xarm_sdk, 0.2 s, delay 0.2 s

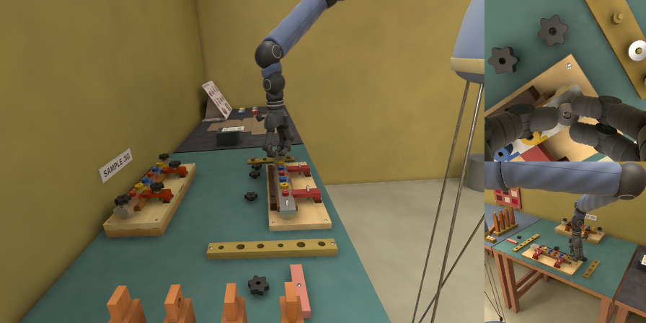R 592 -379 69, -1 2 -100, -50 -87 -1, 10, tips 0 -18 159, 15 15 160, -15 15 160. Camera 511 585 426, 21 -91 -36, -98 -19 -9
arm.set_servo_cartesian([592.3, -378.6, 68.6, -179.3, 1.0, -30.0])
arm.set_gripper_position(57)
arm.move_thumb(0.0, -17.8, 158.6)
arm.move_index(15.2, 14.8, 159.6)
arm.move_middle(-15.2, 15.2, 160.3)

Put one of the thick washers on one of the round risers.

arm.set_servo_cartesian([592.7, -378.6, 58.0, -179.3, 0.9, -30.0])
arm.set_gripper_position(0)
arm.move_thumb(0.0, -15.0, 157.5)
arm.move_index(15.2, 12.8, 158.6)
arm.move_middle(-15.2, 13.0, 159.4)
